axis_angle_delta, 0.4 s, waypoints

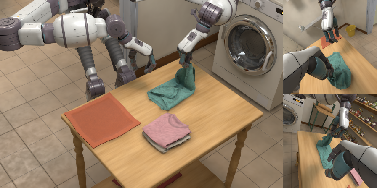R 621 -50 940, 1 0 -100, 56 83 0, 30, tips 21 33 154, 30 83 155, 6 84 155. L 688 153 955, -2 10 -99, -25 96 10, 0, tips 18 -54 152, 30 -60 154, 6 -69 153. Base. Camera 1913 -742 2073, -66 36 -66, 45 89 3

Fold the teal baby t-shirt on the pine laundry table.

right position: -0.1 0.1 0.0; rotation: 0.07 0.53 -0.84 0.1; thumb: 0.0 0.0 0.0; index: 0.0 0.0 0.0; middle: 0.0 0.0 -0.1
left position: -0.1 0.7 -0.2; rotation: -0.92 0.38 0.01 0.5; thumb: 0.9 -3.3 -1.7; index: -0.2 2.5 -1.2; middle: 0.1 0.8 -0.3
